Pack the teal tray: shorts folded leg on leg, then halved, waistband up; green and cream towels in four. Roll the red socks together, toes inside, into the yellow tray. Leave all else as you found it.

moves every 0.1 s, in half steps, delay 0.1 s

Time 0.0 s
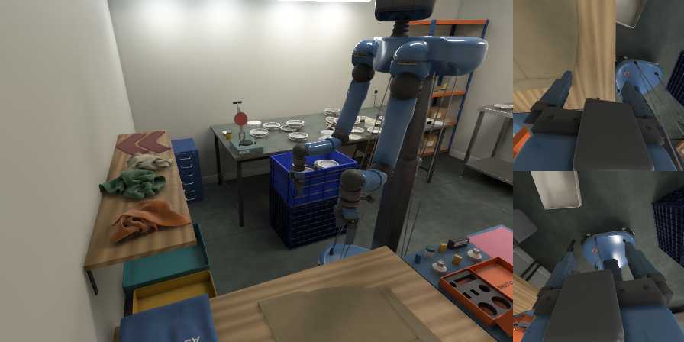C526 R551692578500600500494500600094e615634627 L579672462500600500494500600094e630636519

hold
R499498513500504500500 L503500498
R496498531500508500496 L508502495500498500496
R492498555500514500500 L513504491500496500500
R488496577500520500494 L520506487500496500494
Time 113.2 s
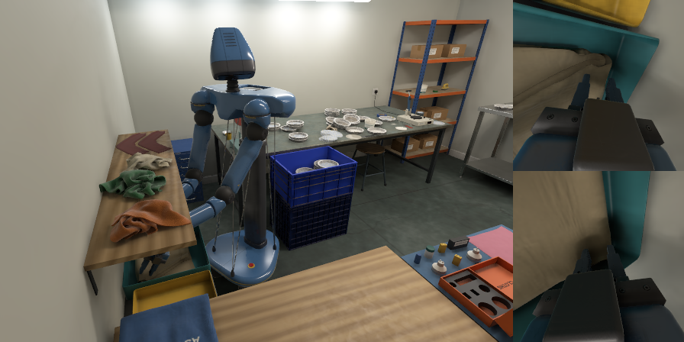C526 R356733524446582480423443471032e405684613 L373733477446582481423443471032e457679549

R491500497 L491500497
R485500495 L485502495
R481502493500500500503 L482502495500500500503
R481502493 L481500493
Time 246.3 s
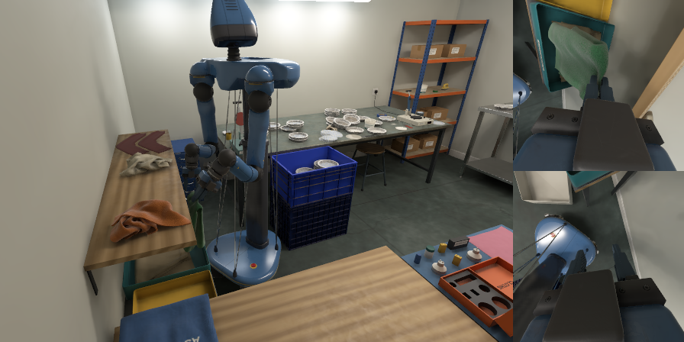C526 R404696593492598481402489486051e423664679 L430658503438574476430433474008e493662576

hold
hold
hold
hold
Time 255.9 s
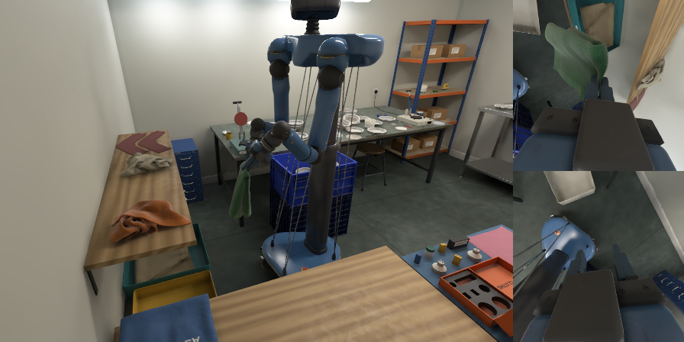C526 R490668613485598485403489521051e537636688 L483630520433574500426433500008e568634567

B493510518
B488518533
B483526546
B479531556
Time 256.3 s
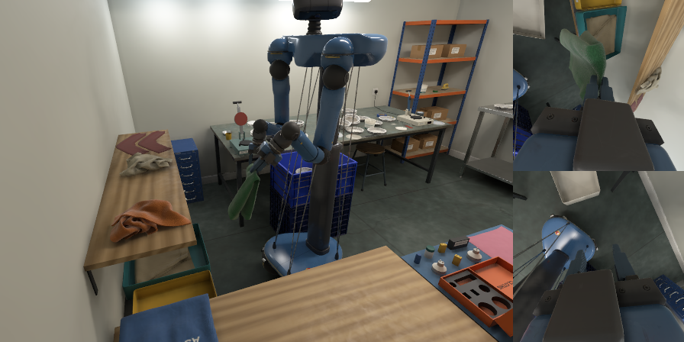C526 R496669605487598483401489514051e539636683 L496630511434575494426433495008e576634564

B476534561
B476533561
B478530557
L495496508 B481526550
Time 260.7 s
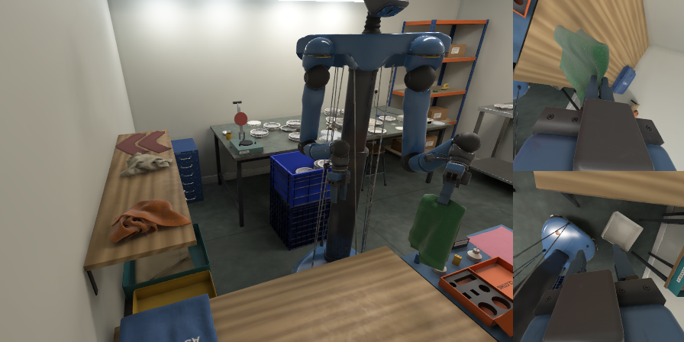C526 R587668516501598479419489443051e565636601 L651630448455574450449433446008e674634541

hold
hold
hold
hold
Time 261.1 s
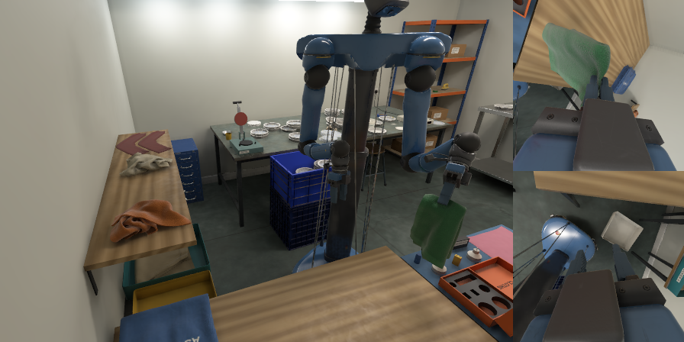C526 R587668516501598479419489443051e565636601 L651630448455574451449433446008e674634541

hold
hold
hold
hold
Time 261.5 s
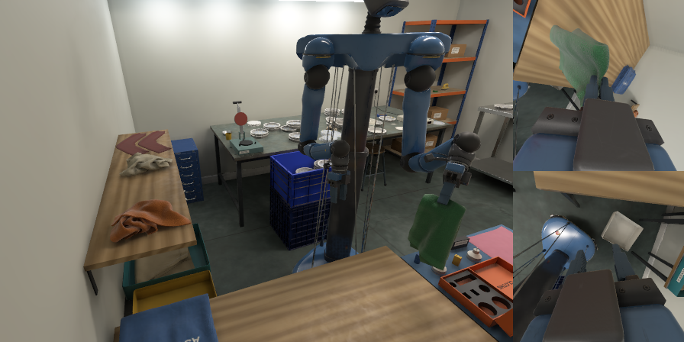C526 R587668516501598479419489443051e565636601 L651630448455574450449433446008e674634541

hold
hold
hold
hold
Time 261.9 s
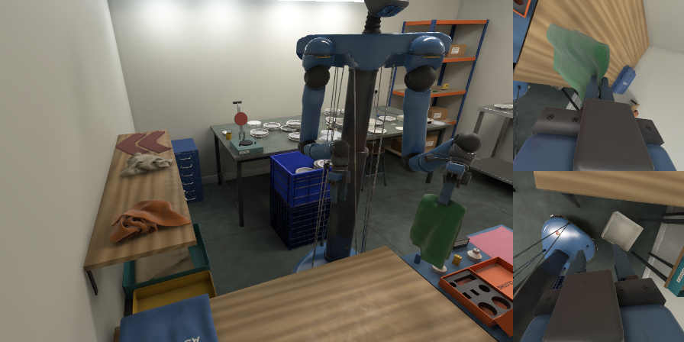C526 R587668516501598479419489443051e565636601 L651630448455574450449433446008e674634541

hold
hold
hold
hold
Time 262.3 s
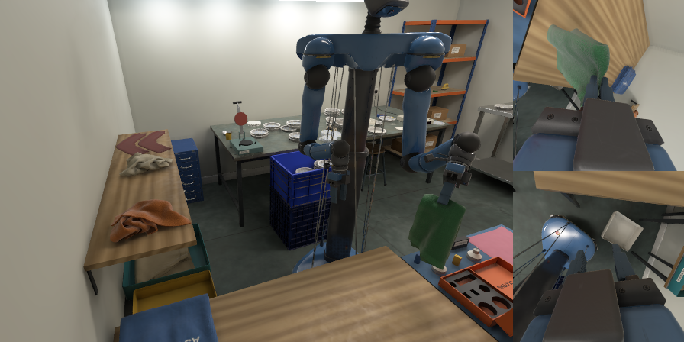C526 R587668516501598479419489443051e565636601 L651630448455574450449433446008e674634541

hold
hold
hold
hold
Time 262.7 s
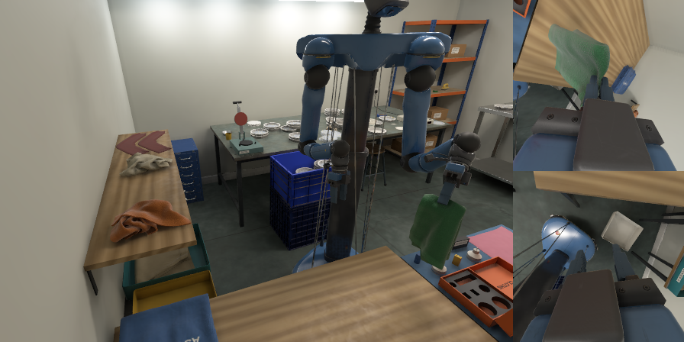C526 R587668516501598479419489443051e565636601 L651630448455574450449433446008e674634541

hold
hold
hold
hold
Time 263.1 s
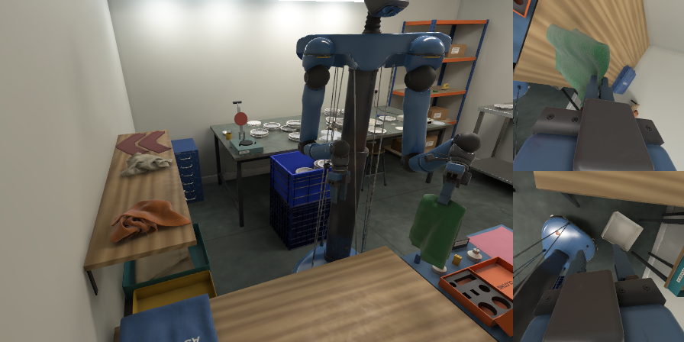C526 R587668516501598479419489443051e565636601 L651630448455574450449433446008e674634541

hold
hold
hold
hold
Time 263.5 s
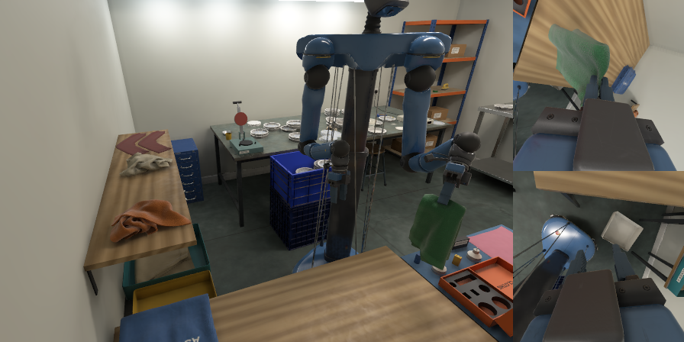C526 R587668516501598479419489443051e565636601 L651630448455574450449433446008e674634541

hold
hold
hold
hold
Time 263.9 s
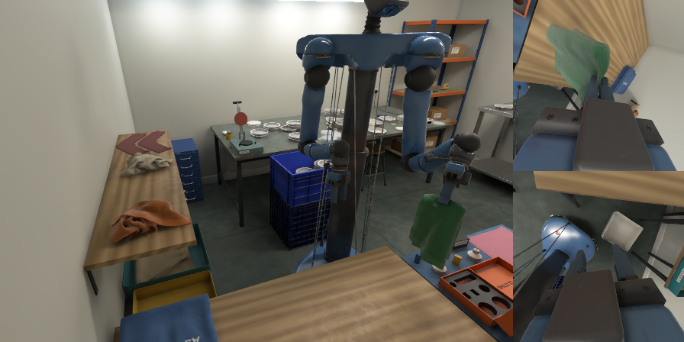C526 R587668516501598479419489443051e565636601 L651630448455574450449433446008e674634541

hold
hold
hold
hold
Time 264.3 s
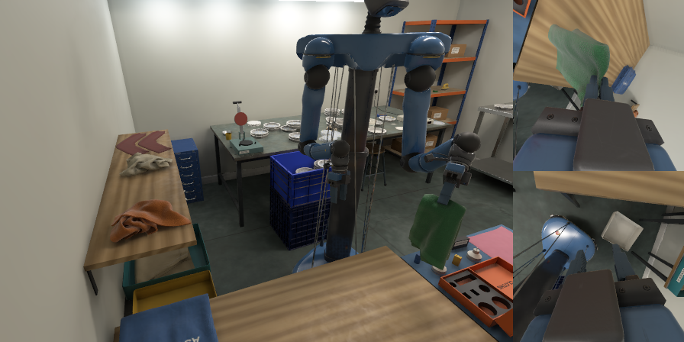C526 R587668516501598479419489443051e565636601 L651630448455574450449433446008e674634541

R489500490496500498497 L492494498
R475498480493502493500 L483490496498500501500
R463498469490502488500 L474484493
R454498461484502486494 L466478488499502503500
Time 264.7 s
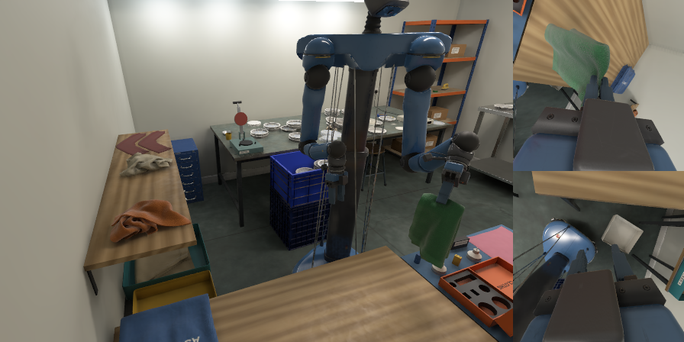C526 R584668513505597476418490444048e565635602 L649629447455574450450432446008e674634541

R450496456483502485500 L462478489498502504500
R450496456483502485496 L460478490
R452496455482502483500 L460476490497500502500
R454494454479504482496 L460476490498502504500
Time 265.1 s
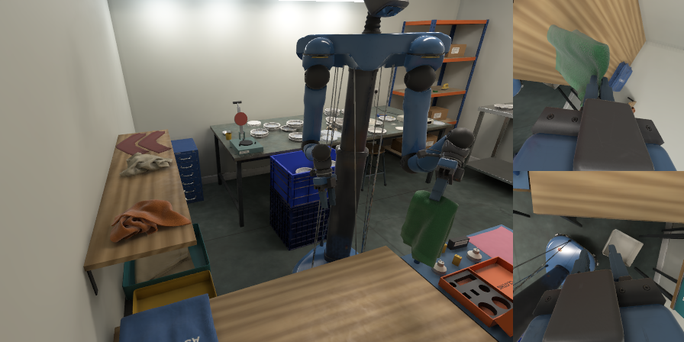C526 R573668503516592464416493446038e569636601 L640624444453572450450431448008e672632536

R455492453478504481500 L455474489498502504500
R460492452478502481496 L452474488498502504500
R467492452478502481500 L452474488498502504500
R476490456477500479500 L453476490
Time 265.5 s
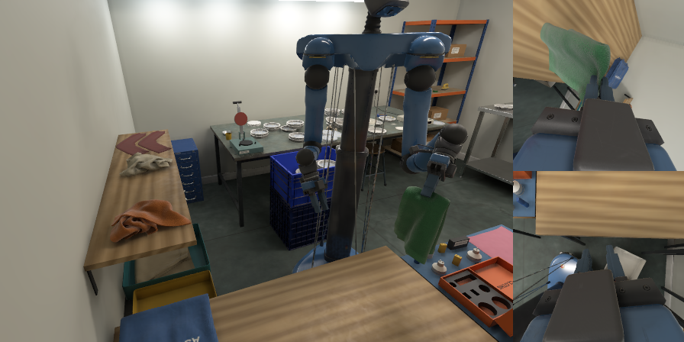C526 R564666492529581449415498448030e570636597 L630619442450570449451429450008e668631531

R483488459477496479500 L454476491497500502500
R488488463476492482500 L457478492
R489488464475492483500 L457480492
R490486466476492482500 L457480492
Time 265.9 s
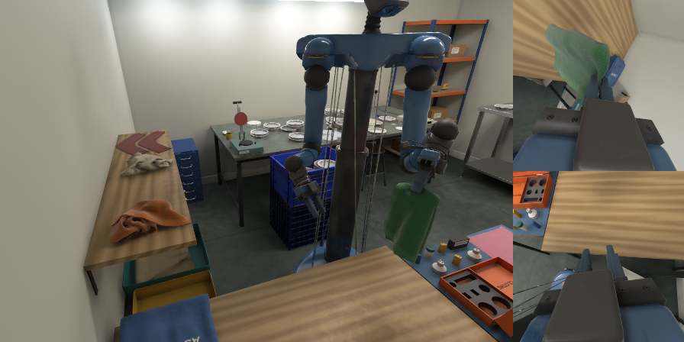C526 R560664483543565438417502445030e569636592 L620614439450569448451428451008e664628527

R492486465476490482500 L457480492
R493484464476490482500 L457482492
R495484466476492482500 L456482495
R497482469475492483500 L456482495
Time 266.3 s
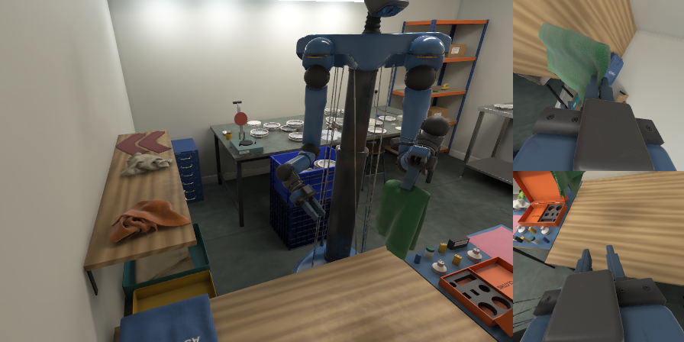C526 R558660475556546431421503438030e566636586 L610610437450569448451428451008e659626522

R499480469475490483500 L456480495
R502480470476490482500 L457482496
R503482472476490482500 L457484496
R504482473476492482500 L459484495
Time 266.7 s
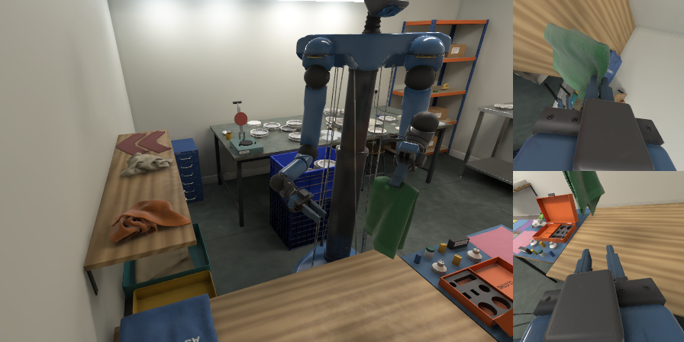C526 R558656468566525429426502432030e562635579 L601606436450569448451428451008e654623518

R505484478481494486500 L467486497
R505488485486494490500 L477490498
R506492494 L488494500
hold
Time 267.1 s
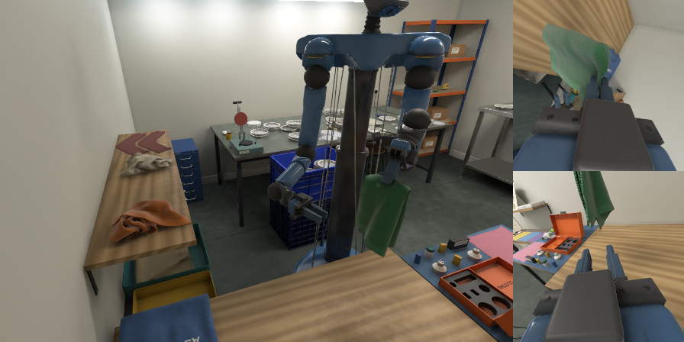C526 R559653463571508430430500429030e558634573 L594604435450569448451428451008e649620516

hold
hold
hold
L500500500
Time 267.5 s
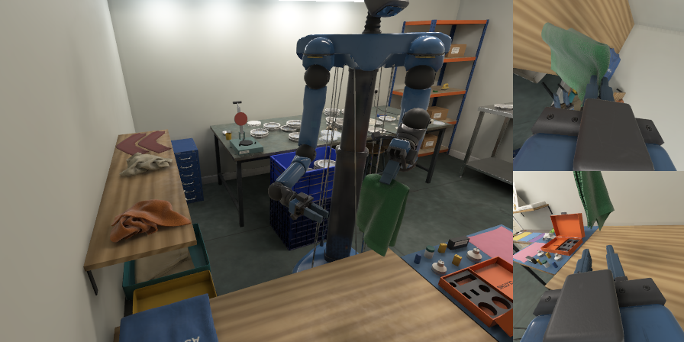C526 R560653464571509430430500429030e558634572 L594604435450569448452428451008e649620516

hold
L502500499500500500500
hold
hold
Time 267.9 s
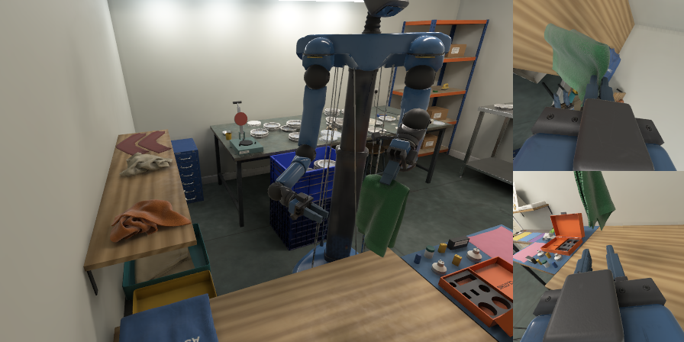C526 R559653464571509430430500429030e558634572 L594604435450569448451428451008e649620516

hold
hold
hold
hold
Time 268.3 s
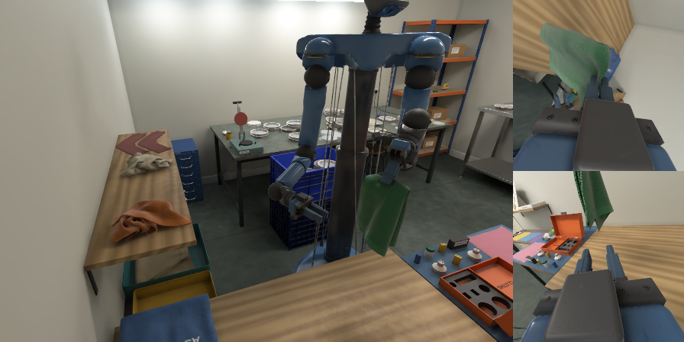C526 R560653464571509430430500429030e558634572 L594604435450569448451428451008e649620516

hold
hold
hold
hold
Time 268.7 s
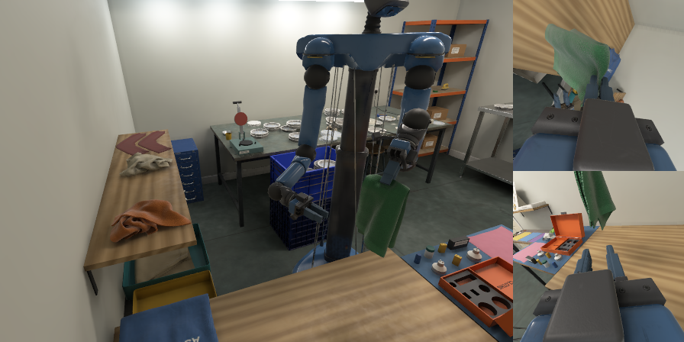C526 R560653464571509430430500429030e558634572 L594604435450569448451428451008e649620516

hold
hold
hold
hold
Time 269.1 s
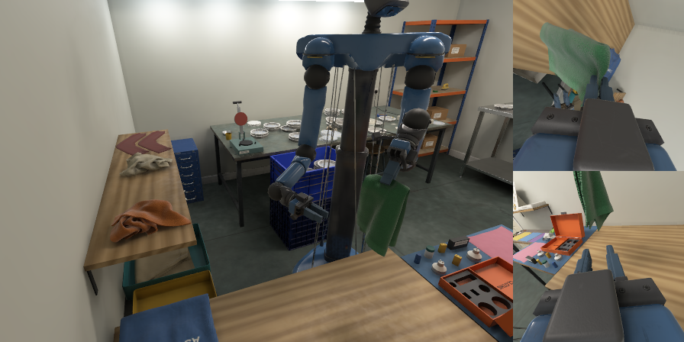C526 R560653464571509430430500429030e558634572 L594604435450569448451428451008e649620516

hold
hold
hold
hold
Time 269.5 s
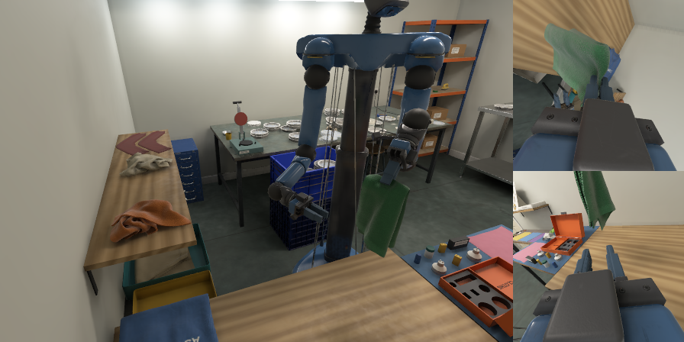C526 R560653464571509430430500429030e558634572 L594604435450569448451428451008e649620516

hold
hold
hold
hold
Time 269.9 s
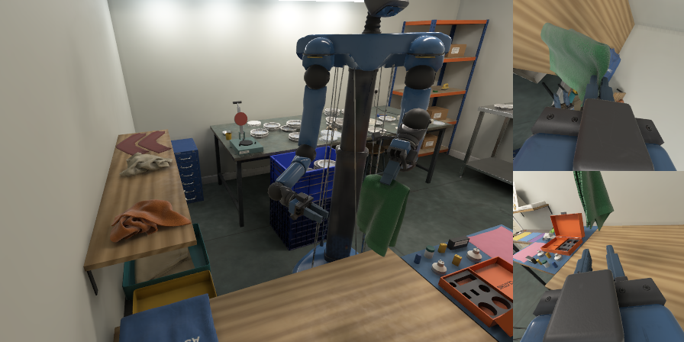C526 R560653464571509430430500429030e558634572 L594604435450569448451428451008e649620516

hold
hold
hold
hold
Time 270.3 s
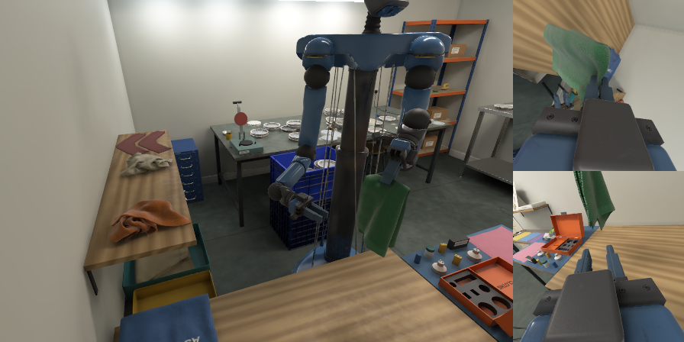C526 R560653464571509430430500429030e558634572 L594604435450569448451428451008e649620516

hold
hold
hold
hold
hold
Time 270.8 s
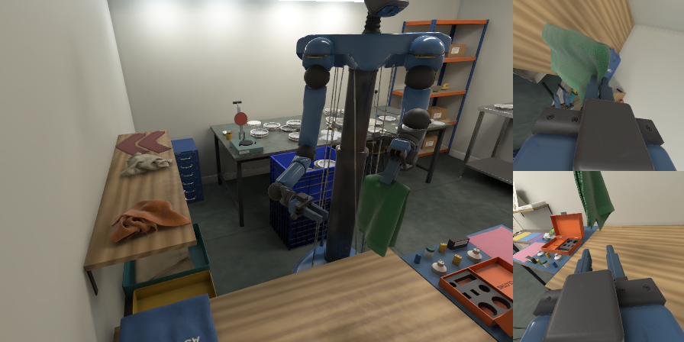C526 R560653464571509430430500429030e558634572 L594604435450569448451428451008e649620516

hold
hold
hold
hold
hold
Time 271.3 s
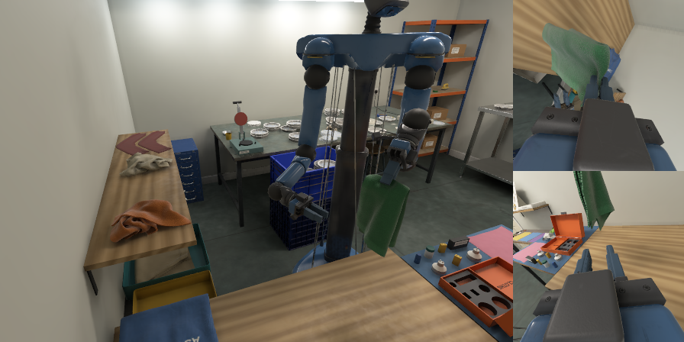C526 R560653464571509430430500429030e558634572 L594604435450569448451428451008e649620516

hold
hold
hold
hold
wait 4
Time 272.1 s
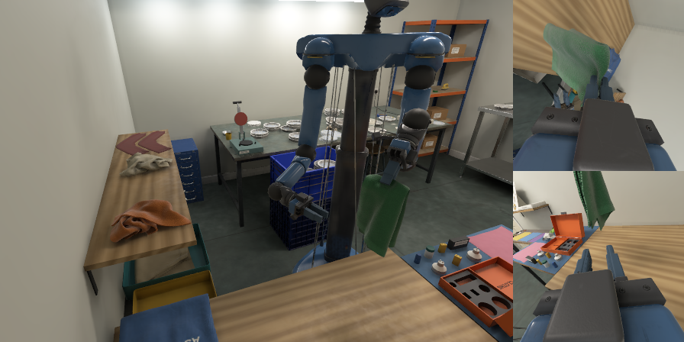C526 R560653464571509430430500429030e558634572 L594604435450569448451428451008e649620516

hold
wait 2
R503498498499502498500 L500496500500496500500
R507496493 L499492498500490500500
R512492490496504498500 L497486499498484501500
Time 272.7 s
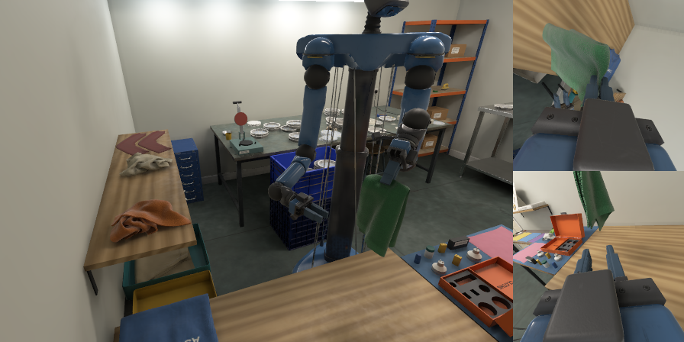C526 R560653463571508430429500429030e558634573 L594604435450569448452428450008e649620516

R516490488495506496503 L497482499498478501500
R517492486495508496500 L497482499498476501500
R517492486495508496500 L497482499498478501500
R516492488495508496500 L497484499500478500500
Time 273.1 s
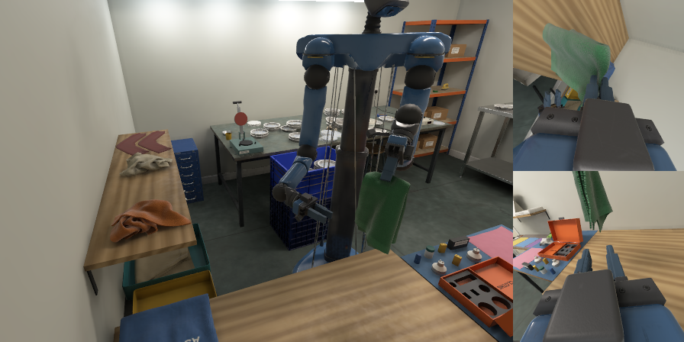C526 R563652460568504427427500432030e560635573 L594601435459569440460427444008e645619516

R517492486495506496500 L499484498500476500500
R517492486495506496500 L497484499498476501500
R517492486496506498503 L497482499498478501500
R517492486496508498500 L498482501500478500500
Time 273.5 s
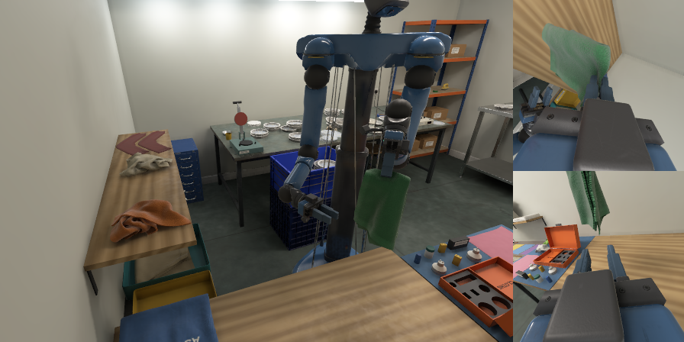C526 R567650457564500423423500436033e561635574 L593597434469568434471427438008e641617517

R517492486495508496500 L498484501500478500500
R516490488495506496500 L498484501498476501500
R517492486495506496500 L498482501498476501500
R517492486493508497500 L500482500498478501500
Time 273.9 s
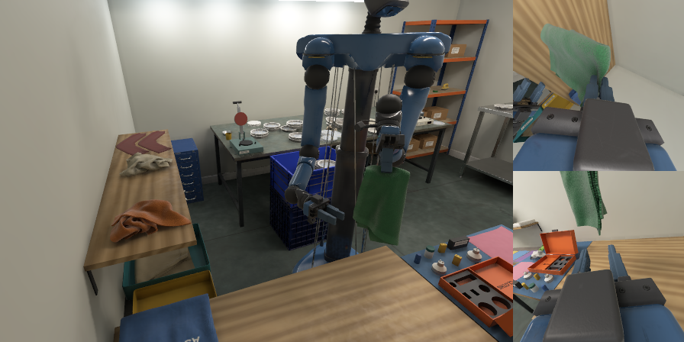C526 R571648454560496420420500440036e563635575 L592593434481568429482427435008e636614516

R517492486493508497503 L498484501500478500500
R517490486495506496500 L498484501500476500500
R517492486495506496500 L498482501498476501500
R517492486496506498500 L498482501498478501500
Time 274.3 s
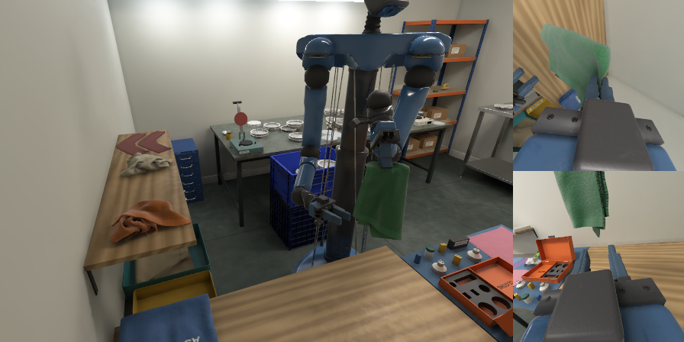C526 R575646451555490417417499445036e564635575 L592590434494568427494426433008e630611516

R516492488496506498500 L498484501498480501500
R513492491496506498500 L498486501500482500500
R510496494498504497500 L499490503500486500500
R505498497499502498500
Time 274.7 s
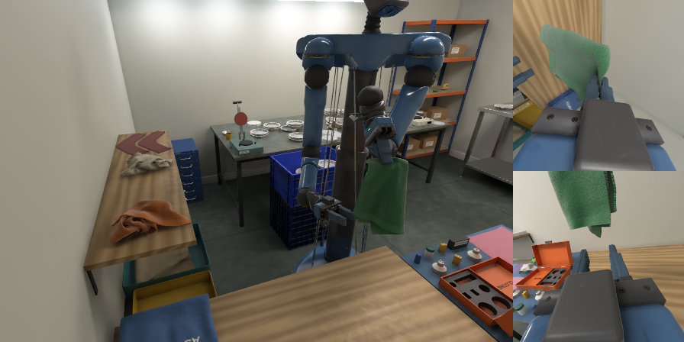C526 R578645448551487415414500449039e565635574 L592587434505567426504426433008e626607515

hold
hold
hold
hold
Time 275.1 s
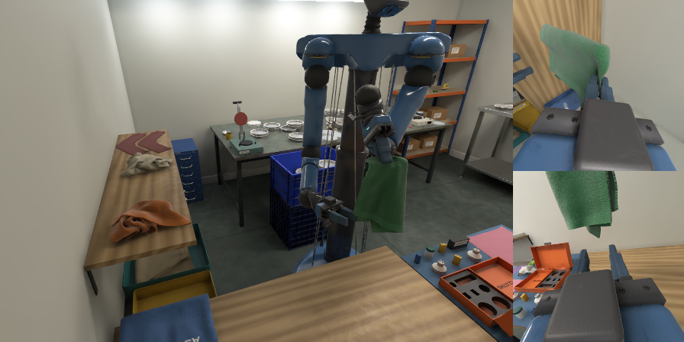C526 R579645448550486415414500449039e565635574 L592586435507567426506426433008e625607515

R500498500
L500498500
hold
hold
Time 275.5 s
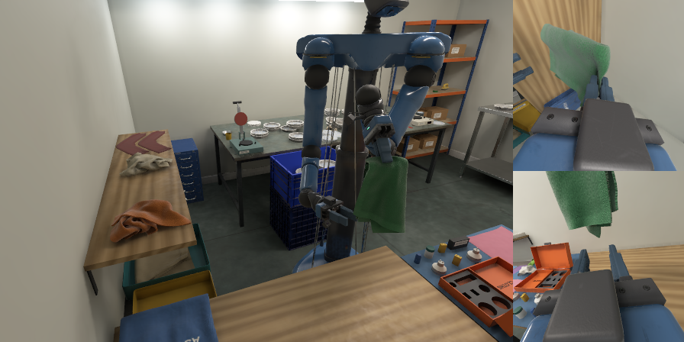C526 R579645448550486415414500449039e565635574 L592586435507567426506426433008e625607515

hold
hold
hold
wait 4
R502498496500496500500
